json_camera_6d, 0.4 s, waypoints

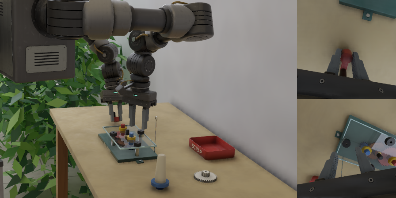R -35 86 1584, -4 97 26, -83 -18 53, 40. L -136 82 1954, 11 98 -17, -94 4 -34, 24. Base. Camera 627, 5 -96 -26
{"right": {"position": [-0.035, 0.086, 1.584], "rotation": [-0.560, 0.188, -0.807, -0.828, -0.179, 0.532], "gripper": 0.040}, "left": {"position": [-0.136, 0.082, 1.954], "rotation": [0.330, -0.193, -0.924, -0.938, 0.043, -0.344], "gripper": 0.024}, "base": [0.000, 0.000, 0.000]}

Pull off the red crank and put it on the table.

{"right": {"position": [-0.035, 0.098, 1.587], "rotation": [-0.568, 0.189, -0.801, -0.822, -0.184, 0.539], "gripper": 0.040}, "left": {"position": [-0.135, 0.094, 1.956], "rotation": [0.325, -0.195, -0.925, -0.939, 0.048, -0.340], "gripper": 0.044}, "base": [0.000, 0.000, 0.000]}
